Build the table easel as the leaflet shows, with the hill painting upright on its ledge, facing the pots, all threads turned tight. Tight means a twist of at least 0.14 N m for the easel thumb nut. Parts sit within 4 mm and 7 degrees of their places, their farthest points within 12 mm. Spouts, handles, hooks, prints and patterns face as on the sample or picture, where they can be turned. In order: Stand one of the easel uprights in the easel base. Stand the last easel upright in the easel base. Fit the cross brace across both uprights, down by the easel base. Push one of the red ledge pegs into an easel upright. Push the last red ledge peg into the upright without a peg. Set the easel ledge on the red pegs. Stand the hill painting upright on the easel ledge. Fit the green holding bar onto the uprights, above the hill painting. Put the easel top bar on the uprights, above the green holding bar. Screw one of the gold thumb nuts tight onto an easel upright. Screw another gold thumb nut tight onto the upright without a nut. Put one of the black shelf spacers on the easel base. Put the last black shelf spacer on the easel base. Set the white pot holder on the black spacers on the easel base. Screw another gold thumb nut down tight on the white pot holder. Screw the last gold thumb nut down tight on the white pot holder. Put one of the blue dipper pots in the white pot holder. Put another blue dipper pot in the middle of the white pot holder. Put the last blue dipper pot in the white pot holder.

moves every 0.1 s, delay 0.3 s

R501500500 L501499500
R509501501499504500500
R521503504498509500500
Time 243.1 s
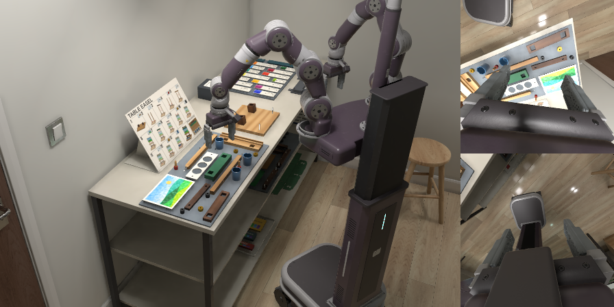C534 R619758755501600500582500557094e649646722 L494759649500600500418500443094e544653652

R534506507498516499500e507498506
R546508509497522499500e510498510 Le498499500
R552509510496525499500
R555510510496526498500
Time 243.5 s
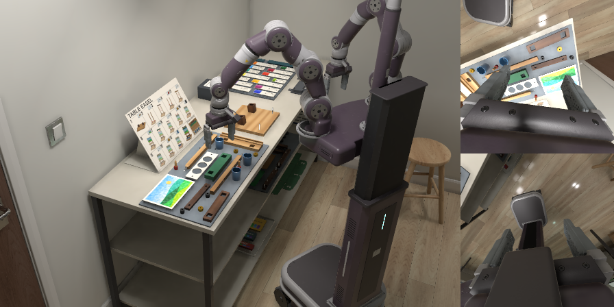C534 R627759757501600497589501546094e651646724 L494759649500600501418501443094e544653652

R555510511496526498500
R555510511496526498500
R554509510496526497500
R553509509496525497500
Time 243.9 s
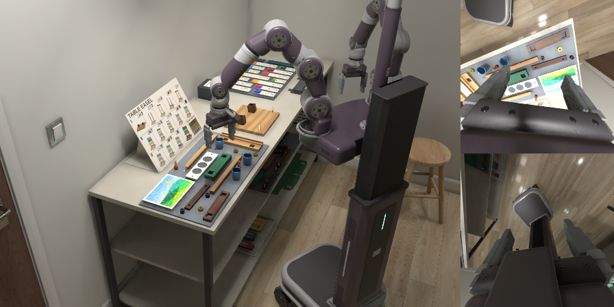C534 R649763761499600491599502510094e657647730 L494759649500600501418501443094e544652652

R544507508496521498500
R533505506497515498500
R520503504499509498500
hold
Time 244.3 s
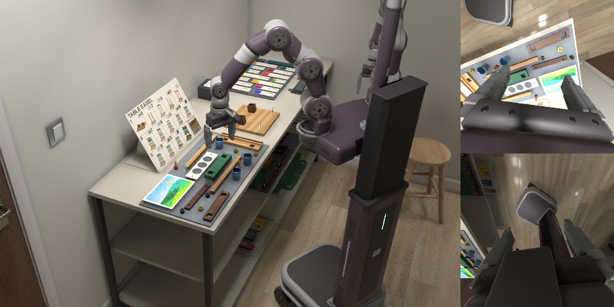C534 R669767765496599485597500475094e666650738 L494759649500600501418500443094e544652652

R502500500
R501500499500500499500
hold
hold
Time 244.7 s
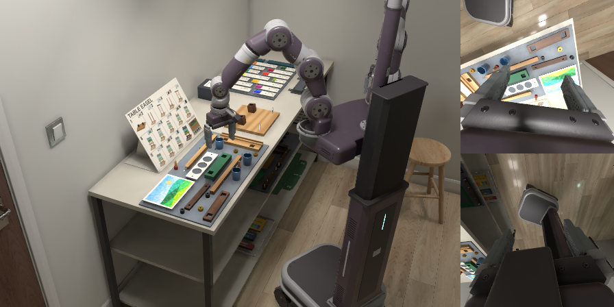C534 R674768766496599484594498467094e669651740 L494759649500600500418500443094e544652652

B505502501
R500499500 B517506503
B532510506
B540513507
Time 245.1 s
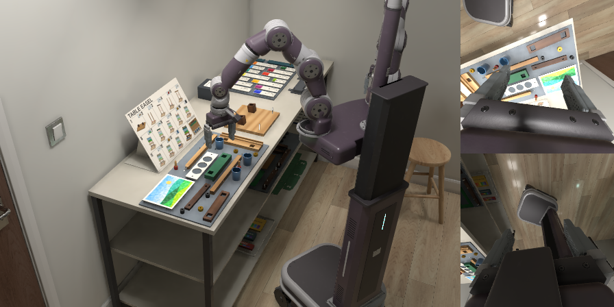C534 R674768766497599484594498467094e668651741 L494758649500600501418500443094e543652652

B538512506
B528509505
hold
hold
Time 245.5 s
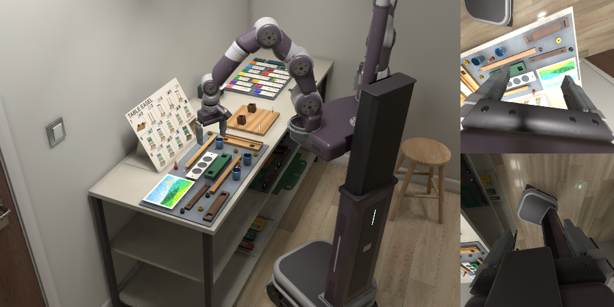C534 R658768778497599484595497469094e654651751 L480759657500600500419500442094e531653660

hold
hold
hold
hold
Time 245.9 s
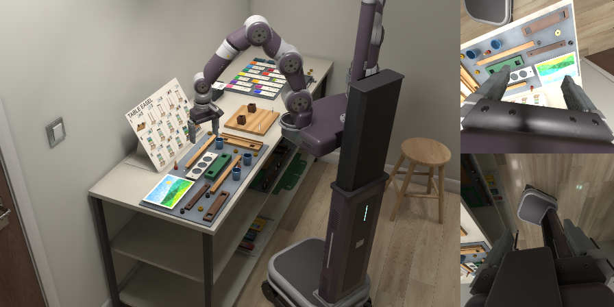C534 R657767778497599484595498469094e652651752 L480758656500600501419500441094e530652661

hold
hold
hold
L490502497498501504466
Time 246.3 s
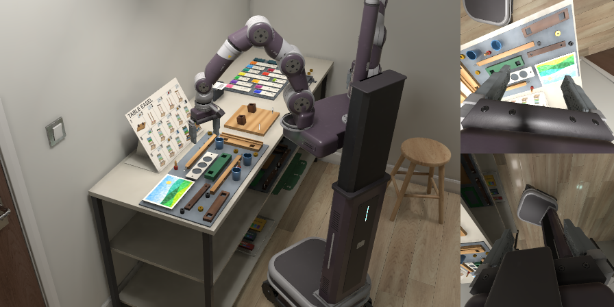C534 R656768779497599484595498469094e652651753 L478759658500600500419500441094e529652661

L474507496495503508500
L459511496492504512500
L450513496491505515500
L453511500492506515500
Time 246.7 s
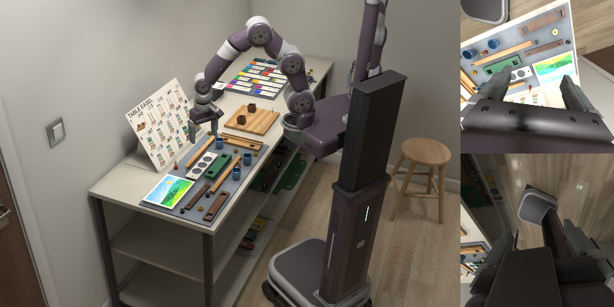C534 R657768779497599484595498469094e652651753 L474760657495600497418494443060e527654662

L461508503495506513500
L474504504497504509500
L483502504498503507500
L481503507499504507500
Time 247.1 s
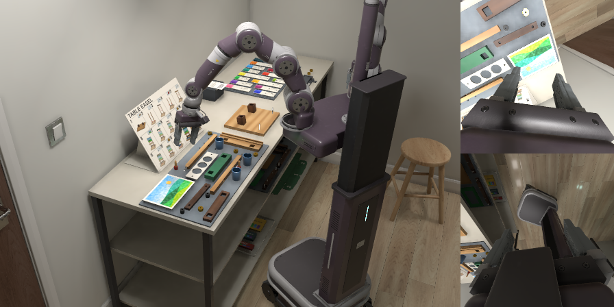C534 R656768779497599484595498469094e652651753 L455765656476596488417473451060e519660664

L474505511500505509500
L469507516500507511500
L470507519501508511500
L478505516502506508500
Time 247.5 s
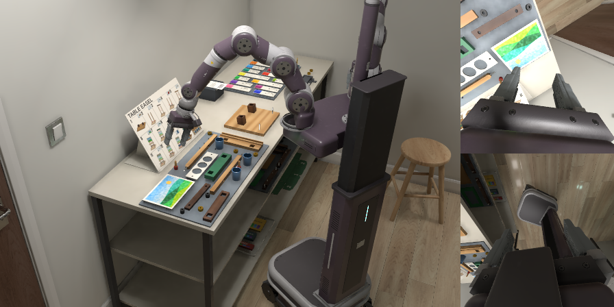C534 R657768779497599484595498469094e652651753 L445767660465593488418463456060e515664666

L486502512502504506500
L487503514502505505500
L484505519503507506500
L481507525504508507500
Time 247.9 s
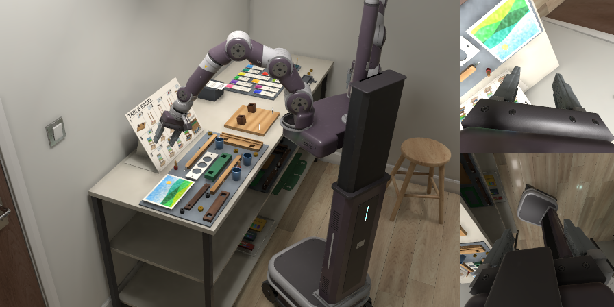C534 R656768779497599484595498469094e652651753 L435770666453588493419454463060e511669668

L480507529505509507500
L485506526504508506500
L491505519504506504500
L494504518504506503500
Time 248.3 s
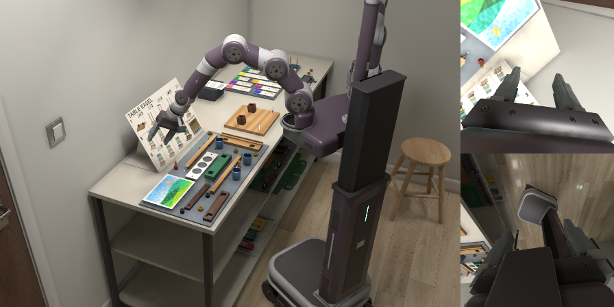C534 R656768779497599484595498469094e652651753 L427773677445584503420449469060e506673670

L495505520505507503500
L495508529506509503500
L496511538508512502500
L498511535507511502500
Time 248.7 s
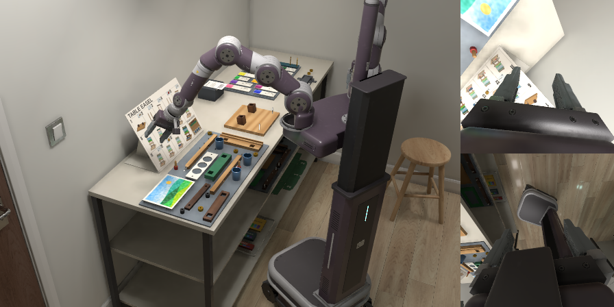C534 R656768779497599484595498469094e652651753 L424776685442580513420446474060e502676672

L500508525506508501500
L502505519505506500500
L504505517504506500500
L507509525505508499500
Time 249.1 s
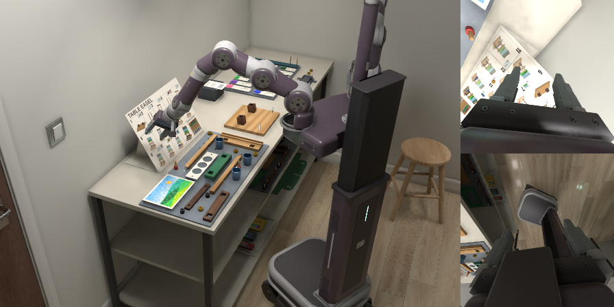C534 R656768779497599484595498469094e652651753 L422781700443577529418446480060e498681675

L511514535507512498500
L513514536508512497500
L513512529507510497500
L511509519505508497500
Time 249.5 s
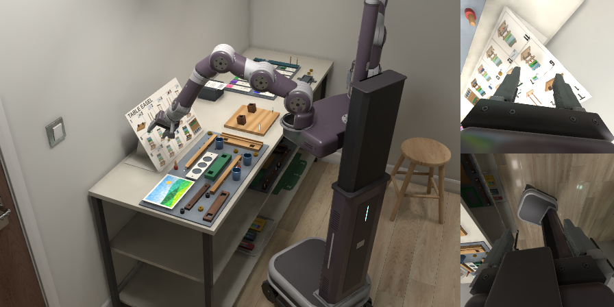C534 R656768779497599484595498469094e652651753 L425785711449575541415449487060e496686678

L509506513503506498500
L514508516504507497500
L520512524505509494500
L525516527505511492500
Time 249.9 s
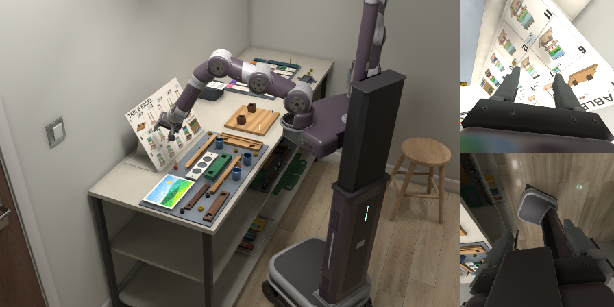C534 R656768779497599484595498469094e652651753 L429790721458574552412454494060e495691680

L528517526505512492500
L525513519504510493500
L518508511502507495500
L517507509502506495500
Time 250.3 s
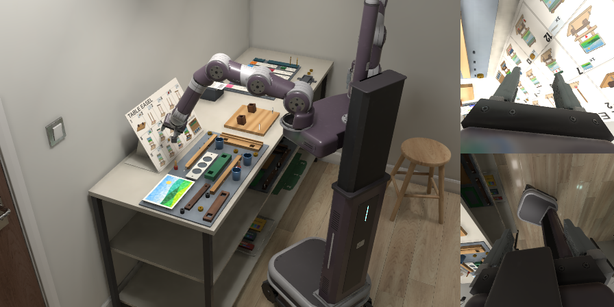C534 R656768779497599484595498469094e652651753 L439797732474573563407463505060e493698684

L520509510502507494500
L530514513502510491500
L541520515501513487500
L547522514500515485500
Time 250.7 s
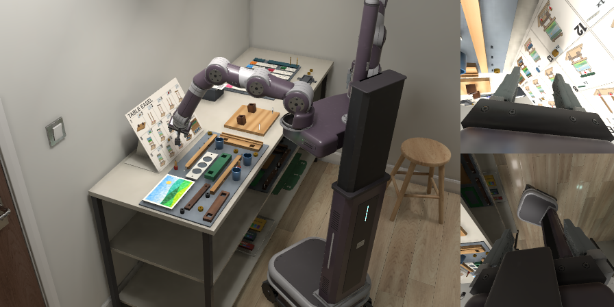C534 R656768779497599484595498469094e652651753 L447801737487573567405471514060e493702686

L549522510499515484500
L540517505499512487500
L529511503499508490500
L517505502500505494500
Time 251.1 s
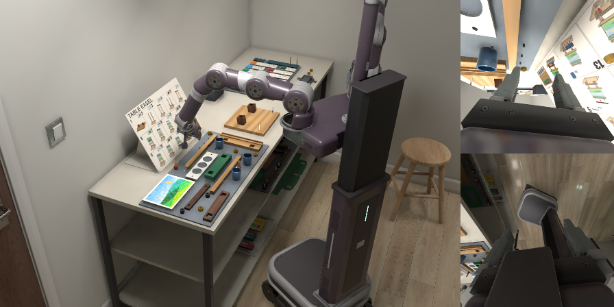C534 R656768779497599484595498469094e652651753 L466810743517572567406491533060e493711690

hold
L501500499
hold
hold
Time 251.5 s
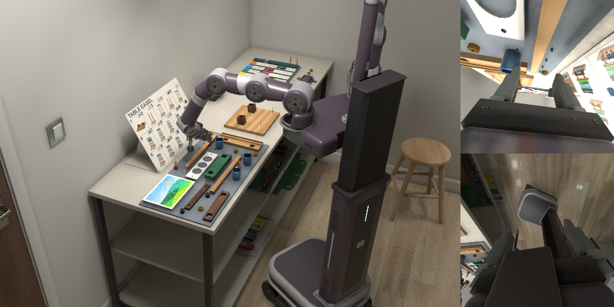C534 R656768779497599484595498469094e652651753 L474814744529571565409500541060e493715692

hold
L501498500
L501497500
hold
L501499499
hold
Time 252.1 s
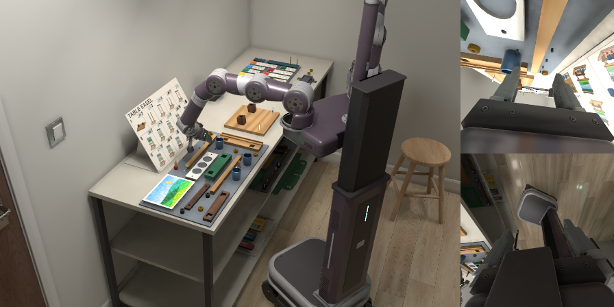C534 R656768779497599484595498469094e652651753 L474814744529571565409500541060e493715692

hold
L503504502500500500476
L504510504
L504514504500499500500
L504514504
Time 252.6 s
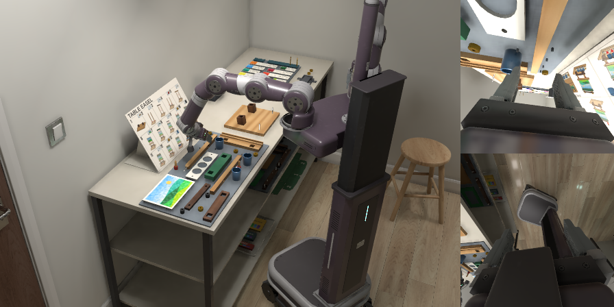C534 R656768779497599484595498469094e652651753 L474814744529571565409500541060e493716692

L504514504
L503515504
L502515503
L502512503
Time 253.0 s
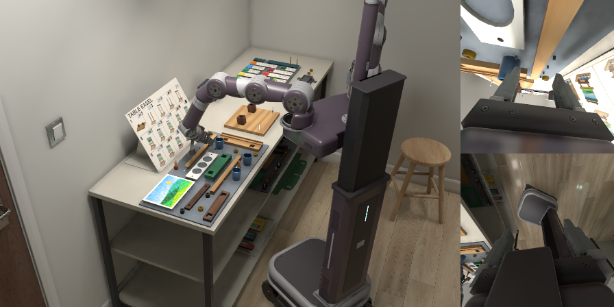C534 R656768779497599484595498469094e652651753 L476821746529571565409500541040e494721694

L502506502
L501502500
hold
L501499499500500501464
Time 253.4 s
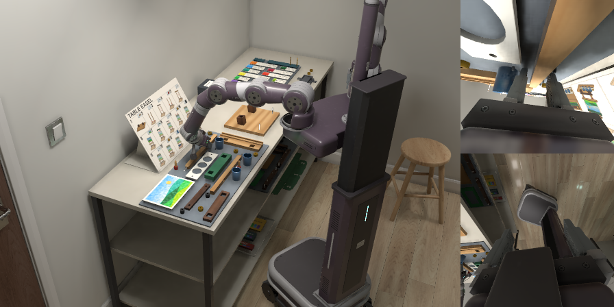C534 R656768779497599484595498469094e652651753 L476826748529570565409500540036e494727694

hold
L501498500500500500500
hold
L500498500
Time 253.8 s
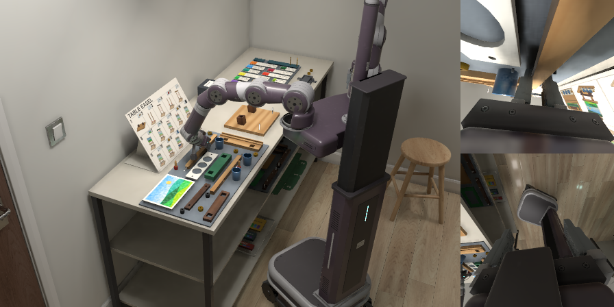C534 R656768779497599484595498469094e652651753 L476826747528571565409499540020e494727694

L500492499
L500484499
L501479499
L502478499
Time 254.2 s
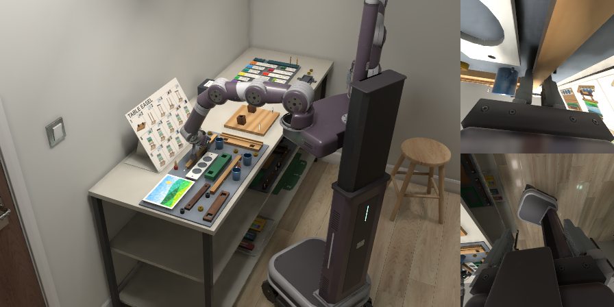C534 R656768779497599484595498469094e652651753 L476825747528571565408500540020e494726695

L501481500
L501485500
L501491500
hold
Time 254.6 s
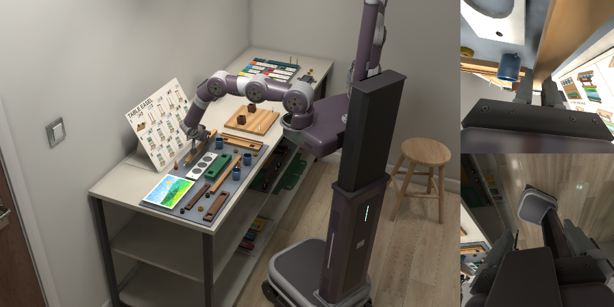C534 R656768779497599484595498469094e652651753 L476817747528571565408500540020e494717695

L501499499
hold
L501498500501501501500
L505495506503507507500
L509492513506514513500
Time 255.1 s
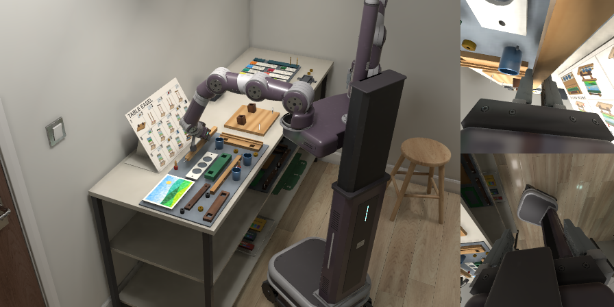C534 R656768779497599484595498469094e652651753 L476815747528571565409500540020e494715695

L512490517509519516500
L513489518510520517500
L513488519510520518500
L513489519510521518500
